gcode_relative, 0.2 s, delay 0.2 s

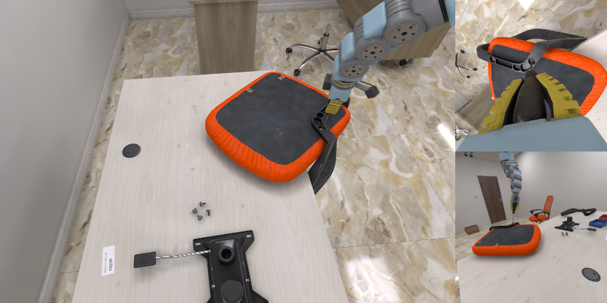R 778 -29 238, 4 -28 -96, -13 95 -28, 18. Base. Camera 772 720 854, 28 -56 -78, -90 -44 -2

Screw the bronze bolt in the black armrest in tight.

G91 G1 X0.6 Y-0.1 Z0.9 A0.0 B0.0 C0.0 S4.3
